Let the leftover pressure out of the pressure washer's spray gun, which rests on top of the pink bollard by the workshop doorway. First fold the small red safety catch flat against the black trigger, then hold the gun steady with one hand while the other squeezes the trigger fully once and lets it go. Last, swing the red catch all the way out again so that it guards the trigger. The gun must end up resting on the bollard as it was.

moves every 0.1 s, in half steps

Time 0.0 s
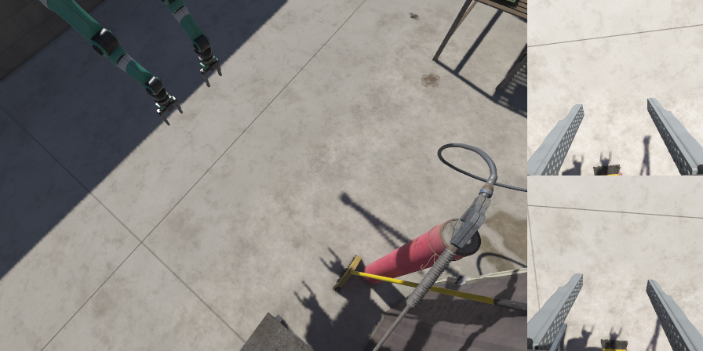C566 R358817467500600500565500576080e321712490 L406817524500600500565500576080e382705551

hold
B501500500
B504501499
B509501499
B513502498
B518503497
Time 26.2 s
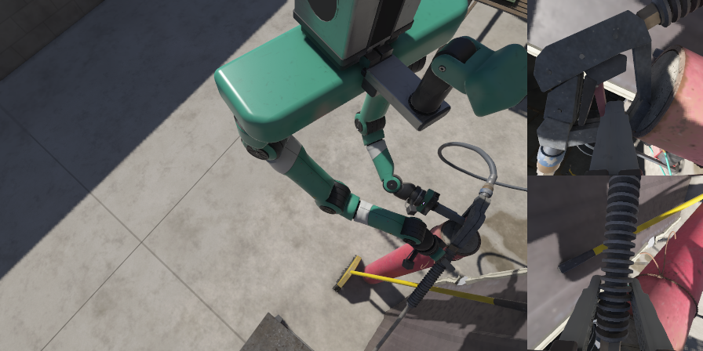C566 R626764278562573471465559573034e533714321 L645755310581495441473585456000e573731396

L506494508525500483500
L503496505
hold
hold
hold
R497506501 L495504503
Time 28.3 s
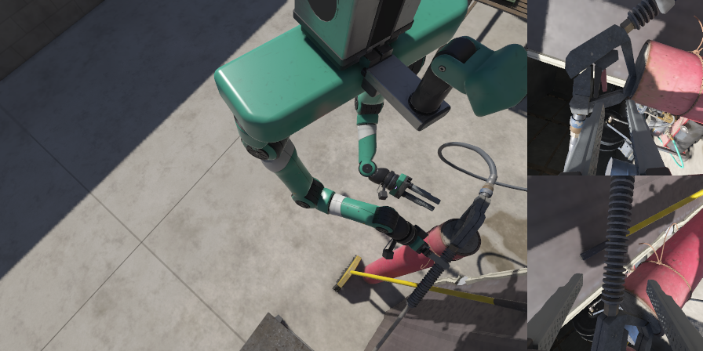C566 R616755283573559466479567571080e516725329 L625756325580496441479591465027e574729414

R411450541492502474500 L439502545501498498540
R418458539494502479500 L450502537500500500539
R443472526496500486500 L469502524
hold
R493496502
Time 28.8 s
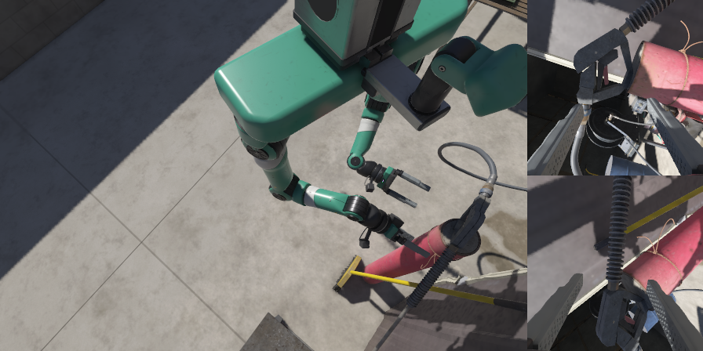C566 R601747290580547463489573568080e498731338 L615757332580496441479592466080e583727416

hold
L500500500
hold
hold
hold
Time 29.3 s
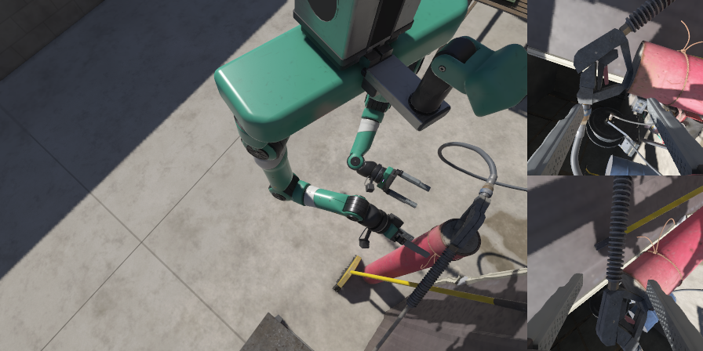C566 R601747290580547463489573568080e498731338 L615757332580496441479592465080e583727416

hold
hold
hold
hold
hold
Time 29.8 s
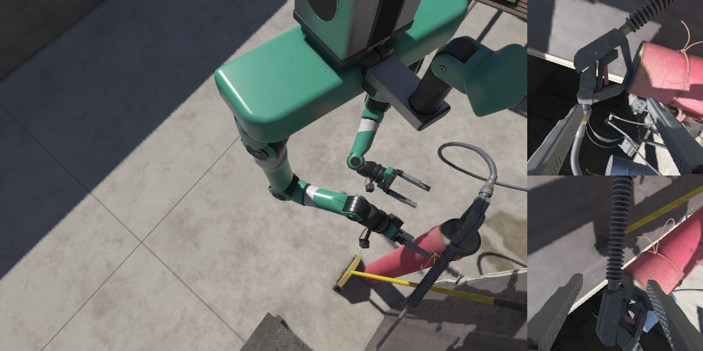C566 R601747290580547463489573568080e498731338 L615757332580496441479592465080e583727416

done
